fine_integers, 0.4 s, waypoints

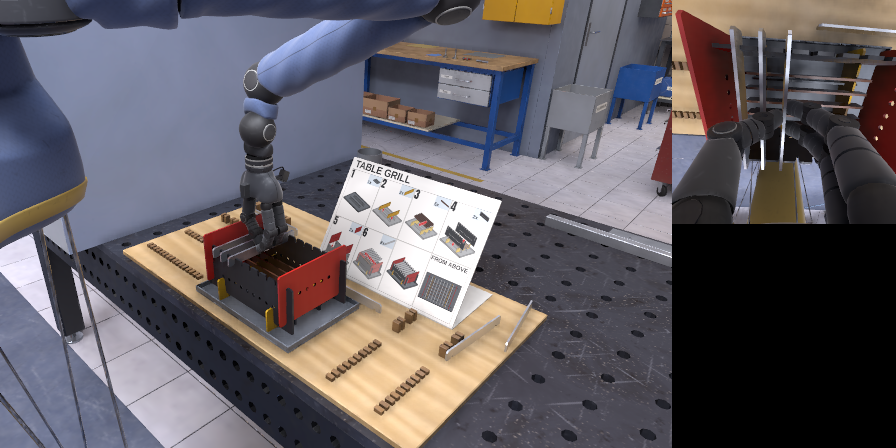R 538 -253 160, 0 0 -100, -35 -94 0, 0, tips 0 -11 176, 15 10 178, -15 10 178. Base. Camera -388 -810 725, 83 34 -44, 38 -92 2
53837,-25307,15963,-30906,5548,16,0,0,-1121,17607,1517,1029,17783,-1517,1037,17764,0,0,0

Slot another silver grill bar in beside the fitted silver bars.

53798,-25456,16191,-30906,5550,9,0,0,-1291,17621,1517,1191,17799,-1517,1202,17774,2,-1,-3
